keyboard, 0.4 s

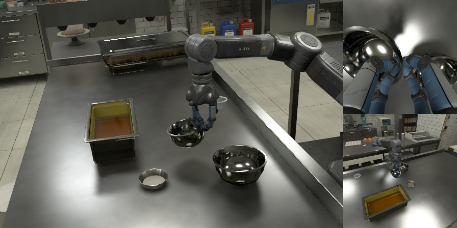R 64 558 1098, 0 100 0, 58 0 -81, 0, tips 0 -7 146, 9 2 145, 0 8 146, -8 -1 145. Camera 684, -3 42 91, 100 7 0

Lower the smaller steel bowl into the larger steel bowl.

> d57 r33 s43 q5
